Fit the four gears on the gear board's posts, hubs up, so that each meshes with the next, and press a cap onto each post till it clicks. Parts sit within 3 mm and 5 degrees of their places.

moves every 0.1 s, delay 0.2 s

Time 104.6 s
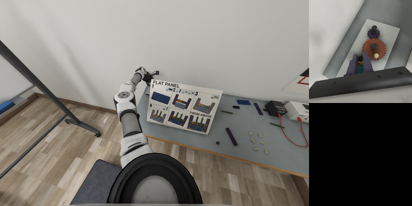C549 R512660433557578523538500407015e468594331

hold
R499503501
R499499501
R499498501
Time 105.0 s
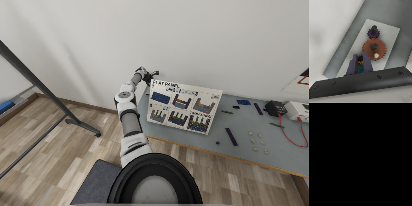C549 R512660433558578523537500407015e468595331

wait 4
R499498501500500500510
R499498501500500500509
hold
R500499500
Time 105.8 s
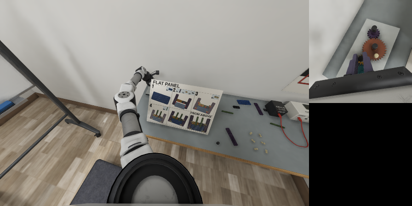C549 R512660432557579523537500407015e468594331

hold
hold
hold
hold
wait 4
